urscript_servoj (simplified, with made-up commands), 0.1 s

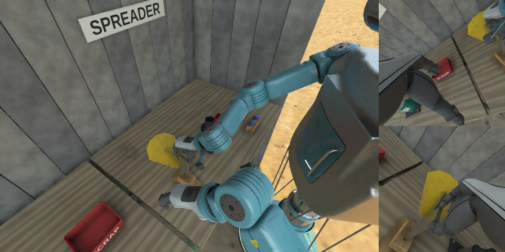R joints 69 -7 -77 66 15 -95 90, 565 32 196, 13 -6 -99, 89 -42 14, 22, tips 15 21 124, 15 73 124, 6 43 73. L joints 52 54 -31 117 57 -88 30, 490 279 321, 0 0 -100, -98 21 0, 96, tips 15 12 123, 21 -106 124, 4 -106 125. Torso joints 391. Base. Camera 438 451 784, 16 -70 -69, -98 -18 -4
right: servoj([1.2025, -0.1235, -1.3416, 1.1448, 0.2662, -1.6664, 1.5782])
right: rq_move(196)
right: set_thumb([0.015, 0.021, 0.124])
right: set_index([0.015, 0.073, 0.124])
right: set_middle([0.006, 0.043, 0.073])
left: servoj([0.9154, 0.9407, -0.5470, 2.0335, 0.9980, -1.5389, 0.5168])
left: rq_move(0)
left: set_thumb([0.015, 0.012, 0.123])
left: set_index([0.021, -0.106, 0.124])
left: set_middle([0.004, -0.106, 0.125])
set_torso([0.391])
set_base([0.000, 0.000, 0.0000])

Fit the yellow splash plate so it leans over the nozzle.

right: servoj([1.2186, -0.1214, -1.4182, 1.1147, 0.3207, -1.6186, 1.6315])
right: set_thumb([0.015, 0.016, 0.125])
right: set_index([0.015, 0.079, 0.125])
right: set_middle([0.006, 0.043, 0.075])
left: servoj([0.9165, 0.9405, -0.5468, 2.0333, 0.9988, -1.5397, 0.5166])
set_base([0.000, 0.000, -0.0001])
